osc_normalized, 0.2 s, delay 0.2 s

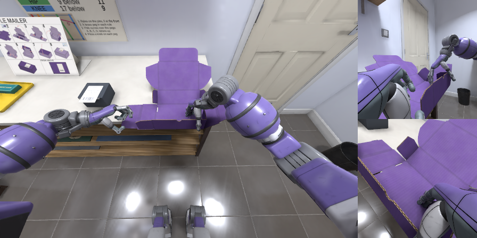R 457 -64 34, -32 8 -95, 89 38 -27, 92, tips 15 -6 125, 21 101 125, 4 103 125, -13 102 122. L 424 209 65, -11 -73 -68, -69 55 -48, 26, tips 16 -18 106, 16 -75 107, 6 -44 74, -10 -40 66. Base. Head 0 56. Camera 158 0 491, 56 0 -83, 0 -100 0

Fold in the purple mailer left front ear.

[0.001, -0.005, 0.000, 0.000, 0.000, 0.000, -0.82, 0.000, 0.000, 0.000, 0.000, 0.000, 0.000, 0.006, -0.007, 0.000, 0.000, 0.000, 0.000, 0.036, -0.177, -0.023, 0.000, 0.000, 0.000, 0.45, 0.000, 0.000, 0.000, 0.000, 0.000, 0.000, 0.000, 0.000, 0.000, 0.000, 0.000, 0.000, 0.000, 0.000, 0.000, 0.000, 0.000]
